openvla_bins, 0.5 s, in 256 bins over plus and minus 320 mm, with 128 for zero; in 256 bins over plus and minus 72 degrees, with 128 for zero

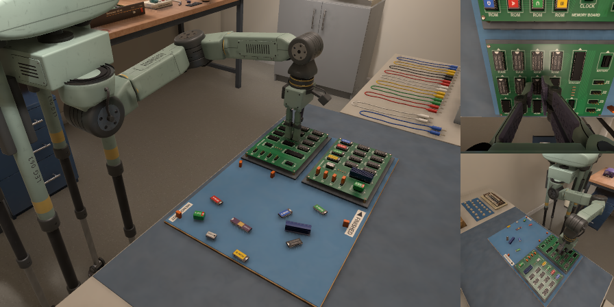R 187 -62 1039, -1 82 57, -57 46 -68, 15. Base. Camera 585, 1 -83 -56

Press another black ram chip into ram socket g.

128 133 131 128 128 128 0 128 128 128
